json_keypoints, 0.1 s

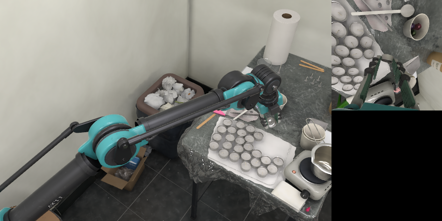R 1091 -460 83, 28 -17 -94, 78 -54 33, 35. Camera 292 -620 993, 51 42 -75, 60 -80 -4
{"arm": {"points": [1057.5, -439.7, 196.5, 1069.9, -445.6, 74.2, 1112.5, -475.2, 92.2]}}

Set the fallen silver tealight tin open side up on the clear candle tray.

{"arm": {"points": [1054.3, -434.8, 196.8, 1062.3, -454.8, 75.9, 1105.5, -476.6, 93.3]}}
